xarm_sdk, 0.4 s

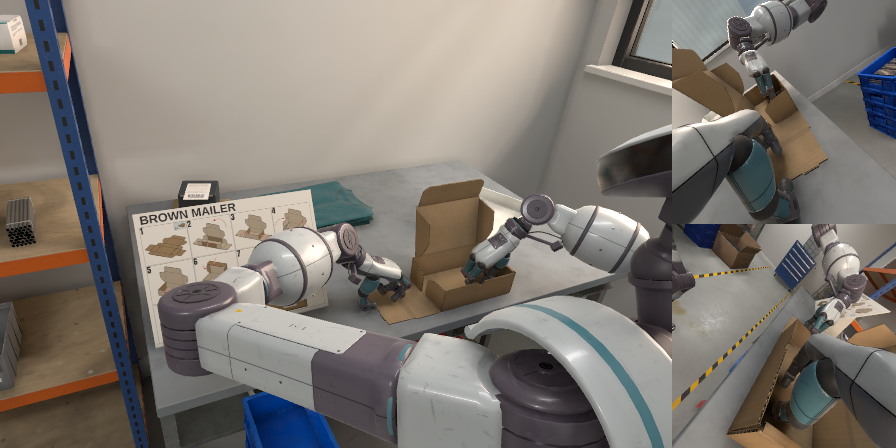R 681 -257 24, 21 2 -98, -4 100 1, 13, tips 21 34 153, 23 81 155, 8 54 93. L 701 20 3, 0 -12 -99, -3 99 -12, 26, tips 24 -26 134, 25 -90 136, 8 -54 93. Base. Camera -126 542 800, 79 -35 -51, -38 -92 6
right.set_servo_cartesian([680.9, -256.9, 24.0, 179.2, 12.1, -178.0])
right.set_gripper_position(92)
right.move_thumb(21.2, 34.2, 152.9)
right.move_index(23.0, 80.6, 154.8)
right.move_middle(8.1, 54.2, 92.5)
left.set_servo_cartesian([701.0, 20.3, 2.8, -173.3, -0.1, -178.1])
left.set_gripper_position(185)
left.move_thumb(24.4, -25.7, 133.7)
left.move_index(25.1, -89.6, 135.5)
left.move_middle(8.2, -54.4, 93.0)
base.move(0.0, 0.0, 0.0)

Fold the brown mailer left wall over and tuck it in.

right.set_servo_cartesian([680.9, -257.1, 6.9, 180.1, 11.4, -177.7])
right.set_gripper_position(133)
right.move_thumb(22.6, 34.1, 153.2)
right.move_index(22.0, 90.9, 156.9)
right.move_middle(8.0, 54.3, 92.5)
left.set_servo_cartesian([702.3, 16.1, 10.3, -173.2, -0.4, -178.1])
left.set_gripper_position(164)
left.move_thumb(24.4, -28.6, 132.9)
left.move_index(24.6, -89.4, 134.7)
left.move_middle(8.2, -54.4, 93.4)
